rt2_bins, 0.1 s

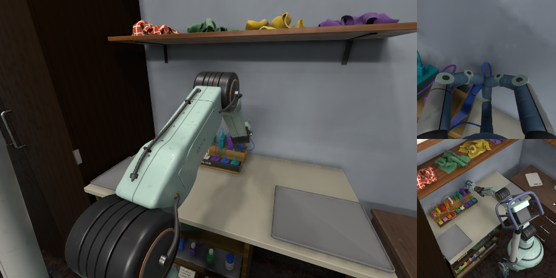R 832 6 197, 97 14 -19, 15 -99 1, 3, tips 0 -13 133, 3 3 132, -9 6 132. Base. Camera -150 -185 551, 85 35 -40, 38 -93 0

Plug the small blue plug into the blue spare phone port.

0 129 128 127 128 128 128 255 128 128 128 128 128 128 128 128 128 128 128 128
